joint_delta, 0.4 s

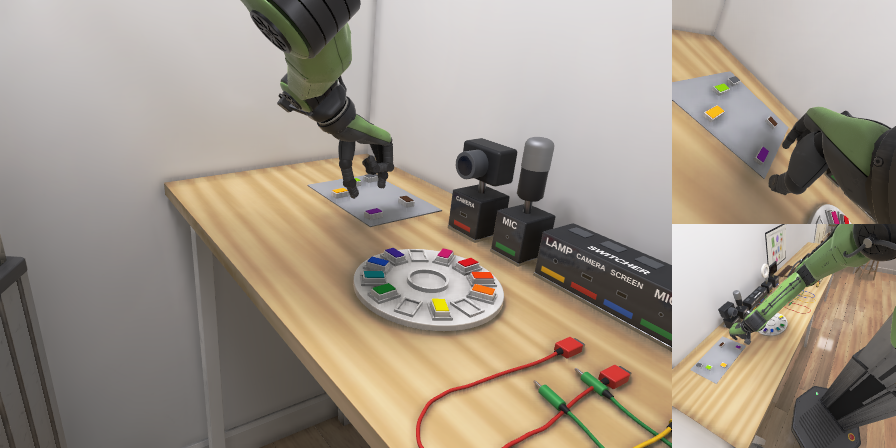R joints -27 50 98 -59 78, 319 -521 924, -5 -15 -99, 61 -78 9, 29, tips 15 16 124, 15 78 126, 6 43 74, -10 40 66. Torso joints 899. Base. Camera -573 -473 1245, 91 1 -41, 2 -100 3

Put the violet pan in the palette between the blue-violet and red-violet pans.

R600435385522437501t500499500i500500500m500500500r500500499
